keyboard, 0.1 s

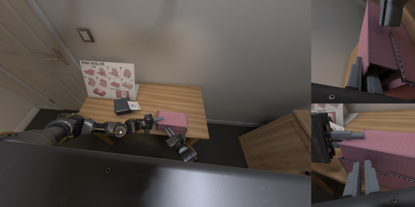R 80 693 240, -41 38 83, 90 0 44, 8. L 43 690 315, 93 19 30, -10 95 -29, 7. Base. Head 6 57. Camera 1559, 0 84 54, 100 0 0

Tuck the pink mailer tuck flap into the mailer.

R> d17 r9 s2 k1 e4 j3 z32 L> x7
